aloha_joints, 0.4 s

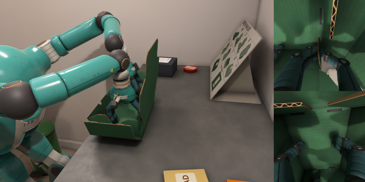R joints 125 44 -77 77 102 -88 -119, 572 -21 870, -2 11 -99, -100 -1 2, 81, tips 0 -50 145, 12 49 146, -12 48 147. L joints 139 62 -96 104 86 -71 -18, 599 115 903, 42 0 -91, 1 100 1, 0, tips 0 8 144, 12 -8 147, -12 -5 146. Torso joints 329. Base. Camera 829 -660 1321, -28 85 -44, 96 28 -7
[2.422, 1.085, -1.682, 1.811, 1.506, -1.247, -0.307, 0.00, 0.000, 0.008, 0.144, 0.012, -0.008, 0.147, -0.012, -0.005, 0.146, 2.178, 0.760, -1.342, 1.347, 1.787, -1.539, -2.073, 0.64, 0.000, -0.050, 0.145, 0.012, 0.049, 0.146, -0.012, 0.048, 0.147, 0.329, 0.000, 0.000, 0.000]

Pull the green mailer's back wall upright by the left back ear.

[2.412, 1.086, -1.692, 1.822, 1.501, -1.256, -0.264, 0.00, 0.000, -0.003, 0.139, 0.012, 0.008, 0.139, -0.012, 0.002, 0.143, 2.153, 0.770, -1.356, 1.380, 1.751, -1.494, -2.053, 0.52, 0.000, -0.048, 0.145, 0.012, 0.043, 0.148, -0.012, 0.048, 0.147, 0.328, 0.000, 0.000, -0.001]
